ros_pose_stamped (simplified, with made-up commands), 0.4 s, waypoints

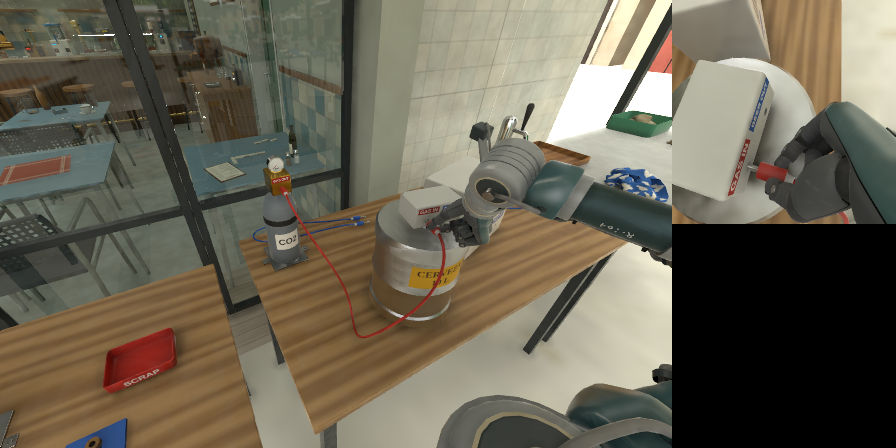R 306 -548 314, 69 9 -72, -40 -78 -48, 2, tips 16 35 124, 16 59 125, 7 45 63, -10 43 56, -22 42 51. Base. Head -44 36. Camera 111 -67 667, 58 -56 -58, -70 -72 0
pose: {position: {x: 0.3062, y: -0.5477, z: 0.3142}, orientation: {x: -0.882, y: 0.288, z: -0.337, w: 0.161}}
gripper: {position: 0.0023}
thumb: {thumb_x: 0.0162, thumb_y: 0.0347, thumb_z: 0.1237}
index: {index_x: 0.0157, index_y: 0.0588, index_z: 0.1253}
middle: {middle_x: 0.0067, middle_y: 0.0451, middle_z: 0.0627}
ring: {ring_x: -0.0103, ring_y: 0.0432, ring_z: 0.0555}
little: {little_x: -0.0220, little_y: 0.0418, little_z: 0.0506}
base: {forward: 0.0000, left: 0.0000, turn_left: 0.000}
head: {pan: -0.770, tilt: 0.623}

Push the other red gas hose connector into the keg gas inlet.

pose: {position: {x: 0.3058, y: -0.5481, z: 0.3137}, orientation: {x: -0.882, y: 0.287, z: -0.338, w: 0.160}}
gripper: {position: 0.0040}
thumb: {thumb_x: 0.0162, thumb_y: 0.0337, thumb_z: 0.1237}
index: {index_x: 0.0156, index_y: 0.0603, index_z: 0.1254}
middle: {middle_x: 0.0066, middle_y: 0.0446, middle_z: 0.0630}
ring: {ring_x: -0.0101, ring_y: 0.0426, ring_z: 0.0556}
little: {little_x: -0.0215, little_y: 0.0418, little_z: 0.0505}
